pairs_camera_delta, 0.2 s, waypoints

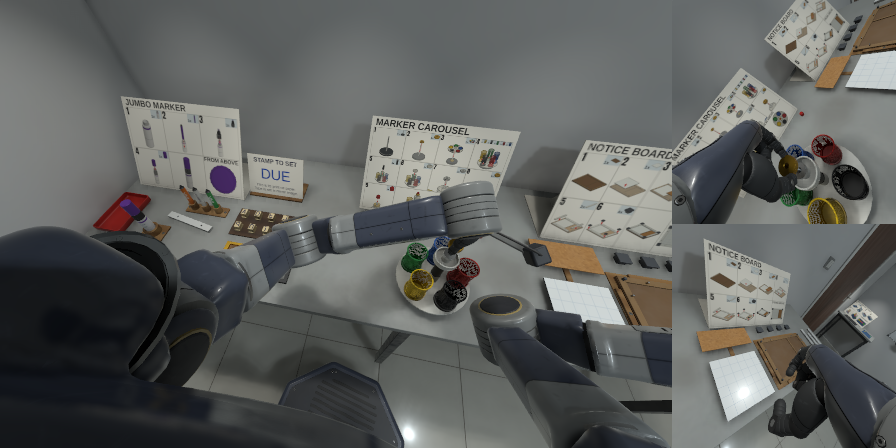R 587 172 404, 3 48 88, 90 -39 18, 22, tips 17 21 107, 17 72 108, 6 44 74, -10 40 66, -21 39 60. L 266 44 547, 0 59 81, -66 61 -44, 14, tips 15 -27 124, 15 -66 125, 6 -45 63, -11 -43 56, -22 -42 51. Base. Camera 681, 0 -59 -81

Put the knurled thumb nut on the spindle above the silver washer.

R: grip=-1 thumb thumb_x=-1 thumb_y=+0 thumb_z=+0 index index_x=+0 index_y=-1 index_z=+0 middle middle_x=+0 middle_y=+0 middle_z=+0 ring ring_x=+0 ring_y=+0 ring_z=+0 little little_x=+0 little_y=+0 little_z=+0 | L: position x=+0 y=+2 z=+4 grip=-14 thumb thumb_x=+1 thumb_y=-14 thumb_z=-3 index index_x=+2 index_y=+14 index_z=-4 middle middle_x=+0 middle_y=+1 middle_z=+0 ring ring_x=+0 ring_y=+0 ring_z=+0 little little_x=+1 little_y=+1 little_z=+1 | base forward=+0 left=+0 turn_left=+0.0
